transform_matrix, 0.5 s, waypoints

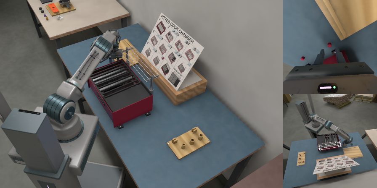R 686 -62 52, -24 -5 -97, 21 -98 1, 37. Base. Camera -607 -519 1252, 66 14 -74, 20 -98 0
matrix: 0.950 0.205 -0.235 0.686 0.198 -0.979 -0.055 -0.062 -0.241 0.005 -0.970 0.052; gripper: 0.037
base: 0.000 0.000 0.000

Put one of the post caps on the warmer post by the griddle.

matrix: 0.950 0.205 -0.235 0.687 0.198 -0.979 -0.054 -0.061 -0.241 0.005 -0.970 0.019
